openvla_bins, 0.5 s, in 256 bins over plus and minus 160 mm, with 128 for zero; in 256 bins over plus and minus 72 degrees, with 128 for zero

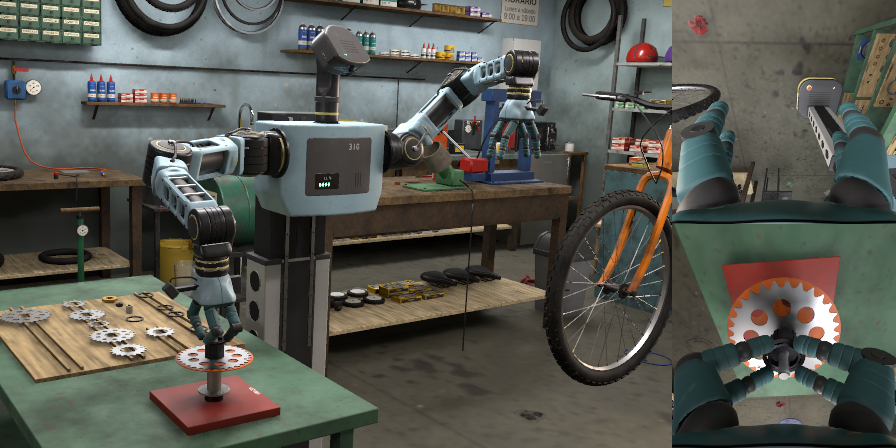R -221 219 1428, -1 98 20, -51 -17 84, 16, tips 19 -16 109, 19 16 109, -19 18 110, -19 -18 110. L 447 -178 1978, -4 98 18, -82 7 -57, 112, tips 19 66 131, 19 -66 131, -19 -66 131, -19 66 131. Base. Camera 595, 4 -98 -17

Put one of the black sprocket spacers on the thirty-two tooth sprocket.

127 136 129 128 128 128 1 128 128 128 128 128 128 128 128 128 128 128 128 128 128 128 128 128 128 255 128 128 128 128 128 128 128 128 128 128 128 128 128 128 128
